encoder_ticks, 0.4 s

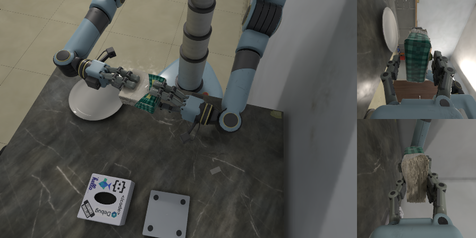R joints 23 12 65 102 -87 -6, 521 -123 894, 14 99 0, -4 0 100, 32. L joints 42 -7 34 84 -92 162, 535 -58 889, -14 -99 1, -3 1 100, 70. Torso joints 445. Camera 833 59 1400, -43 -5 -90, -22 97 5
2307,2190,2792,3207,1057,1983,32,2528,1972,2429,3008,999,3890,70,445

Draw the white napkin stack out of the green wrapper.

2307,2190,2792,3208,1057,1982,25,2529,1972,2429,3008,999,3891,31,445
